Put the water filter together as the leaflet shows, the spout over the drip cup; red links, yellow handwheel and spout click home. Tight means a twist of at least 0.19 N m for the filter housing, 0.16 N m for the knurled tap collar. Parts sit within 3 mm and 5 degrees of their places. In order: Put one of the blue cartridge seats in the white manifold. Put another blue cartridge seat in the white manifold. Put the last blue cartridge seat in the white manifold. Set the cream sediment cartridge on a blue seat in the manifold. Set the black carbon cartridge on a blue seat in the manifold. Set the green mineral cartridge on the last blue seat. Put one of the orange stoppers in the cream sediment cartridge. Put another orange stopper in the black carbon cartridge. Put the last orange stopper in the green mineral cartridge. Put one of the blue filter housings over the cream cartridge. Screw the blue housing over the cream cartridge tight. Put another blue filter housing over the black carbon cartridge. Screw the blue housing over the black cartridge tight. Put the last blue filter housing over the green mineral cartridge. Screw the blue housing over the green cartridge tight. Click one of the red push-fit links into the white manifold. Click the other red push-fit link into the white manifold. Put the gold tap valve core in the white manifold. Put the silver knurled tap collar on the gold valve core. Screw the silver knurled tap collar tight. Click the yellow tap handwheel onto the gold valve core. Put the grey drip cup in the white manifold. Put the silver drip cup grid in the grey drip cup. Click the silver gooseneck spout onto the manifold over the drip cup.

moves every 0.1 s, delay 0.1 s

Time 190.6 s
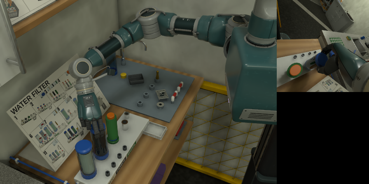C540 R459693434500600501511501401051t515514624i524581625m507580625r490540563l479539557e512624509

R501498498499544500500e513473520
R501499498500534500500t502520497r500500497l500500498
R501499498500529501500r500500497l500500498
R501499498500528501500
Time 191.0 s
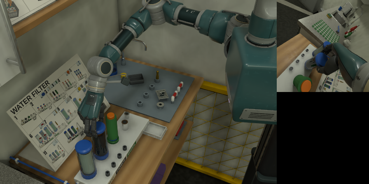C540 R459693434500600501458501409051t515514624i524580625m506579625r490540559l479540554e516612515

R502499498500527500500e500483499
R502499498500526499500m500490498r500501499l500501498e503501504
R502499498499526500500e505520507
R501499498500526500500
